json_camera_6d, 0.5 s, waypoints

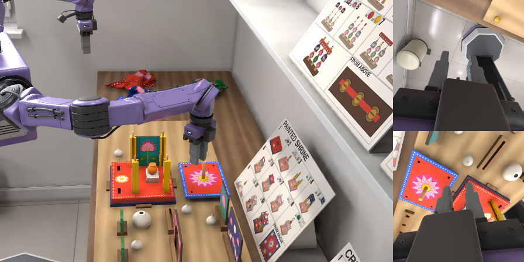R 4 81 1490, -7 87 49, -64 34 -69, 24. L -438 -326 1957, -6 87 50, 32 49 -81, 32. Base. Camera 1012, 6 -87 -50
{"right": {"position": [0.004, 0.081, 1.490], "rotation": [0.767, 0.362, -0.530, -0.638, 0.343, -0.690], "gripper": 0.024}, "left": {"position": [-0.438, -0.326, 1.957], "rotation": [0.944, -0.115, 0.309, 0.325, 0.487, -0.811], "gripper": 0.032}, "base": [0.000, 0.000, 0.000]}

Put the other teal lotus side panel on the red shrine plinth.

{"right": {"position": [0.088, 0.154, 1.471], "rotation": [0.157, 0.493, -0.855, -0.986, 0.027, -0.166], "gripper": 0.024}, "left": {"position": [-0.438, -0.326, 1.957], "rotation": [0.944, -0.114, 0.310, 0.325, 0.487, -0.811], "gripper": 0.032}, "base": [0.000, 0.000, 0.000]}
